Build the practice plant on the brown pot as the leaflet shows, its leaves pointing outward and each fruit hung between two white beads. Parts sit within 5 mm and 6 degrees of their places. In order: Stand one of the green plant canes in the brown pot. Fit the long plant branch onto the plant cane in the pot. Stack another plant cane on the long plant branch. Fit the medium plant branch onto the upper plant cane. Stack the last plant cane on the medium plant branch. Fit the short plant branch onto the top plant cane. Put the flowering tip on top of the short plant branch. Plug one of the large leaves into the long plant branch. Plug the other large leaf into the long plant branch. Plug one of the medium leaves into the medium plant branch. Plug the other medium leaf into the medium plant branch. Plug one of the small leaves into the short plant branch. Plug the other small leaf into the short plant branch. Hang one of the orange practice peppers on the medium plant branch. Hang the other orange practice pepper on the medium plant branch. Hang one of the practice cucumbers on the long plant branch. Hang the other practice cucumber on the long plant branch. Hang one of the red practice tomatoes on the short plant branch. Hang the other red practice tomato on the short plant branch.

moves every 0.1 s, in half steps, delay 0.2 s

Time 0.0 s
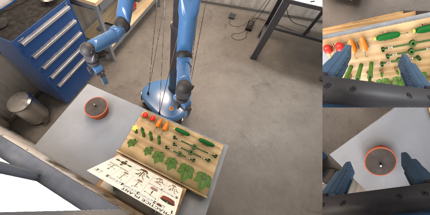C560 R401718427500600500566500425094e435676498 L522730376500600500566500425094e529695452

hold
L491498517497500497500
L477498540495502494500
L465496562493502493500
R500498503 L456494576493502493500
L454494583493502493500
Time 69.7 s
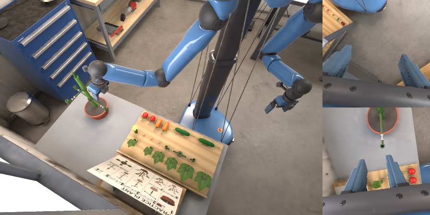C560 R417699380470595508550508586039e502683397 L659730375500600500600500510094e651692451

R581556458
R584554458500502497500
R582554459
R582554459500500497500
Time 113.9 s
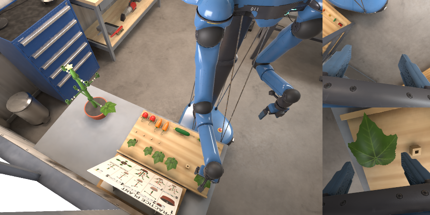C560 R555767290502600503410500545094e549705368 L659750375500600500600500510094e651712452

R500520503
hold
R500502500
R499500499500500500460
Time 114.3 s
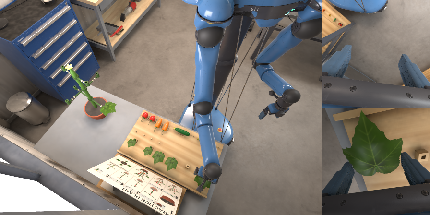C560 R555773291502600502410500545094e549705369 L659750375500600500600500510094e651712451

R500500500500500500460
R500500500500500500460
hold
R500498500500500500490
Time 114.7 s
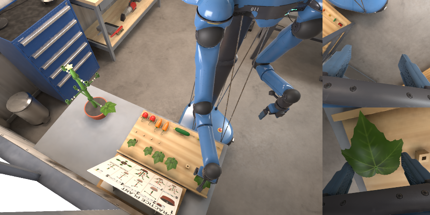C560 R555774290502600502410501545088e549705368 L659750375500600500600500510094e651712451

R500498500500500500490
R500500500500500500490
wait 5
R500490500
R500478500
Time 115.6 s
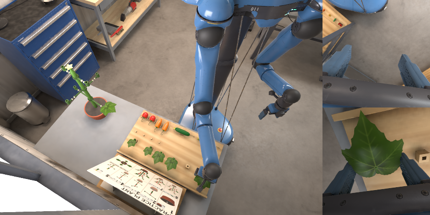C560 R555774290502600502410500545086e549705368 L659750375500600500600500510094e651712451

R500464500
R497454506500502500500
R479452522503510500500
R459456544504518499500
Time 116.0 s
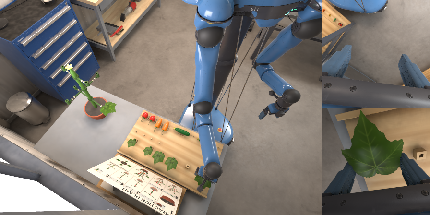C560 R555768290502600502411501545086e549706370 L659750375500600500600500510094e651712451

R445470559503522497500
R440486564500522497500
R438498566499520499500
R441502560500516503500
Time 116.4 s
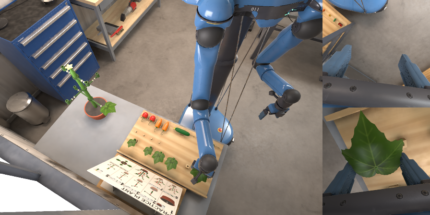C560 R545760300503600503417501556086e545711380 L659750375500600500600500510094e651712451

R450506549501512504500
R462508538500508503500
R479506522500504503500
R493502507
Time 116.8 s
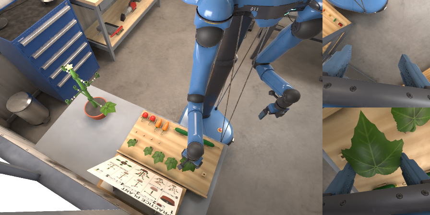C560 R533760313503600502424501565086e543714391 L659750375500600500600500510094e651712451

hold
hold
hold
B497498500
B491493500
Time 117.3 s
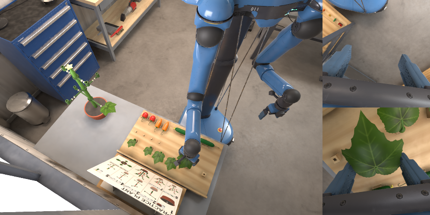C560 R532761314502600502425500566086e543714391 L659750375500600500600500510094e651712451

B483487500
B477482500
B471478500
B467475499
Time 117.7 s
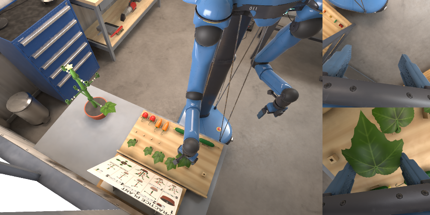C560 R528761318501600502425499566086e538714397 L655750379500600500600500510094e646712457

B463472499
B462470500
B460470500
B460470499
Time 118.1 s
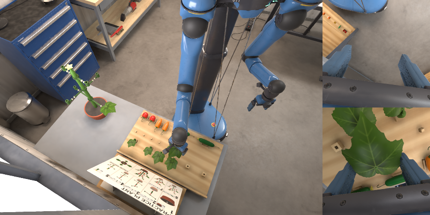C560 R514761333502600502425500566086e524714412 L641750393500600500600500509094e632712472

B461470499
B464472500
B468475500
B472479500
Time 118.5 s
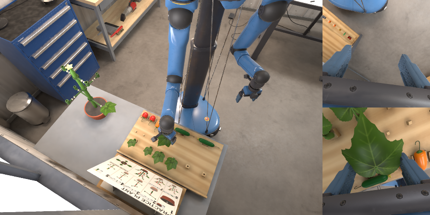C560 R499761349502600502425500566086e509714428 L626750409500600500600500509094e618712488

B477483500
B484488499
B491492499
hold
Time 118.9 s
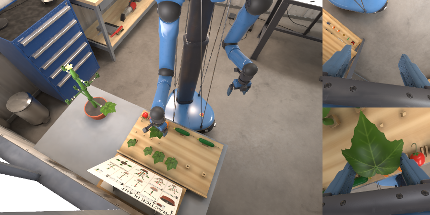C560 R489761360502600502425500566086e501714438 L616750420500600500600500509094e609712497

hold
hold
hold
hold
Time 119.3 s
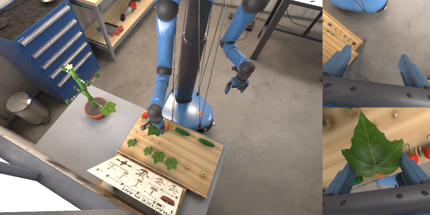C560 R487761361502600502425500566086e500714438 L615750421500600500600500509094e608712498

hold
hold
hold
hold
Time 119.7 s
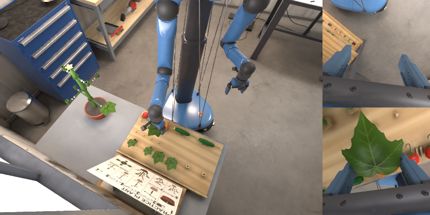C560 R487761361502600502425500566086e500714438 L615750421500600500600500509094e608712498

R475478491491502505500
R446454480483506508500
R426440476481512506500
R417436476480518505500
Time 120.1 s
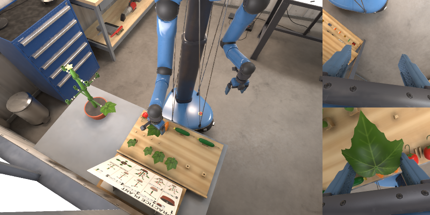C560 R484758360499600497426501567086e499714438 L615750421500600500600500509094e608712498

R413436477481520504500
R412438478484520504500
R410436480486522502500
R409438484487522501500
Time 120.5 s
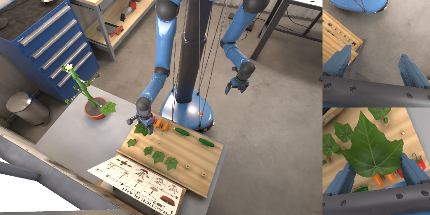C560 R465744354495598483435510576086e493713434 L615750421500600500600500509094e608712498

R408440487489520500500
R408442490489520500500
R407442494490520498500
R405444495490520498500
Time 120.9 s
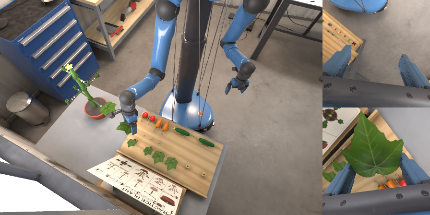C560 R445730351492596475448517584086e484709427 L615750421500600500600500509094e608712498

R404446496490520498500
R404448499490518498500
R402448503490518498500
R402450509492518497500
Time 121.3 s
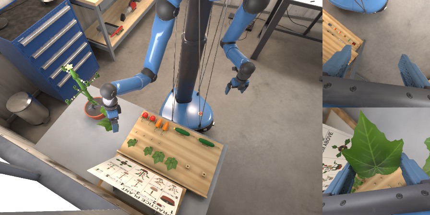C560 R424718350489595469462525589086e472702421 L615750421500600500600500509094e608712498

R402452512492518497500
R400456513492518497500
R400458519494518497500
R402460523494518497500
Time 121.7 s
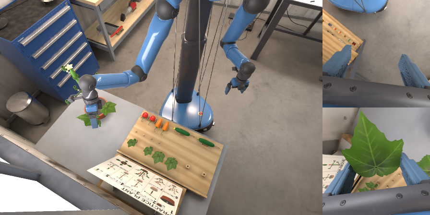C560 R402707352487593465475532592086e458693419 L615750421500600500600500509094e608712498

R400466527494518497500
R400470533494518497500
R401472540496518496500
R403478546497518497500
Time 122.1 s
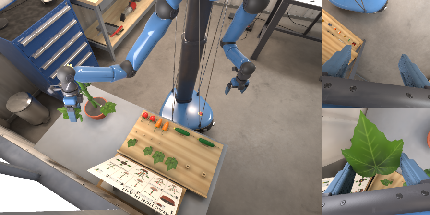C560 R380699357486592463489536593086e444682420 L615750421500600500600500509094e608712498

R406486552499520496500
R409492558500520494500
R414500566500520494500
R419510575503522494500
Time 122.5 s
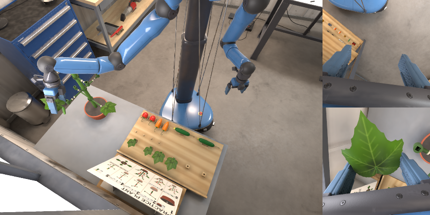C560 R358695368484592463504538593086e432670424 L615750421500600500600500509094e608712498

R429520582506524495500
R442530587507524493500
R456544590510524490500
R470552594513526488500
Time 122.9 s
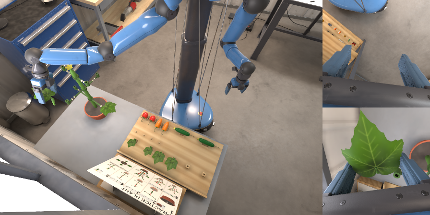C560 R341699385483593469521535591086e424660431 L615750421500600500600500509094e608712498

R491560593516526485500
R508566588519526485500
R526568575522524485500
R536562562523522484500
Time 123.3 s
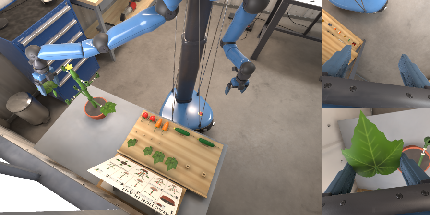C560 R337711405488598481542522588086e421657438 L615750421500600500600500509094e608712498

R538548544522518485500
R533532527516512488500
R521516511510506493500
R507504504
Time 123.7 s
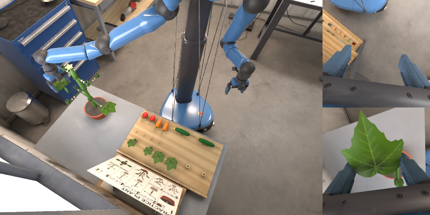C560 R344723417498600498557503582086e423663439 L615750421500600500600500509094e608712498

hold
hold
hold
hold
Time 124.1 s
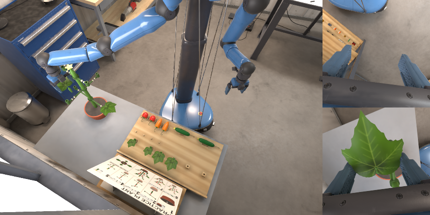C560 R345725418500600501558499582086e423663438 L615750421500600500600500509094e608712498

hold
R500500500
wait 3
R499498517
R499498531
R500500538
R500500541497498500500
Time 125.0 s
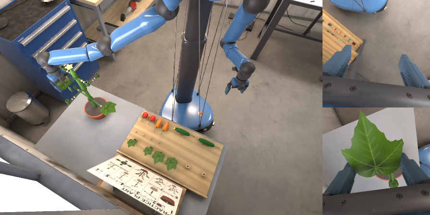C560 R345724422499600501558500581086e423664440 L615750421500600500600500509094e608712498

R500500538
R500500530500500500500
R499500520
R500498511
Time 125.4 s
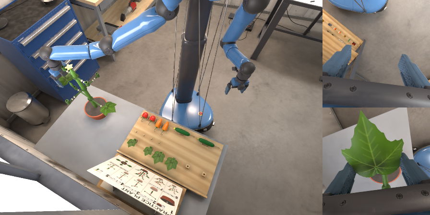C560 R345725430499600500557501582086e424668445 L615750421500600500600500509094e608712498

hold
R501500501
hold
hold
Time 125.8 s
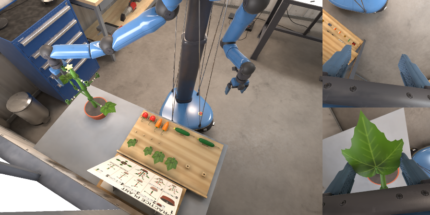C560 R345724431499600500558500582086e424668445 L615750421500600500600500509094e608712498

R501504499
R501510499
R501512499
R500510500
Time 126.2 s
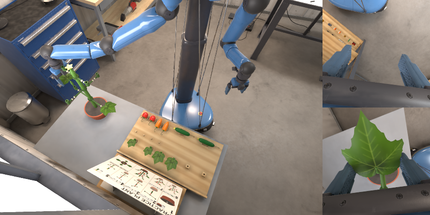C560 R345726431499600500558500582086e424669445 L615750421500600500600500509094e608712498

R500510500
R500512500
R500518500500498500500
R499520499
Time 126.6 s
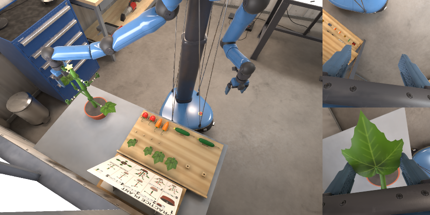C560 R345728431499600500558500582086e424669445 L615750421500600500600500509094e608712498

R499516499
R499510499
hold
hold
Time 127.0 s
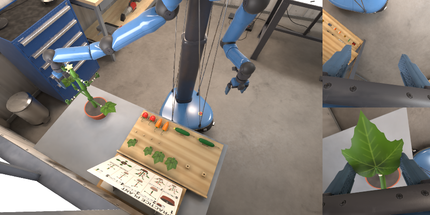C560 R345732431500600500557500582086e424668445 L615750421500600500600500509094e608712498

hold
R500498500500500500510
hold
hold
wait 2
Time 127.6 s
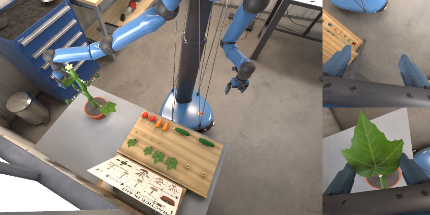C560 R345732431499600500557500582091e424668445 L615750421500600500600500509094e608712498

hold
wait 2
R501490501
R501480501
R500466500
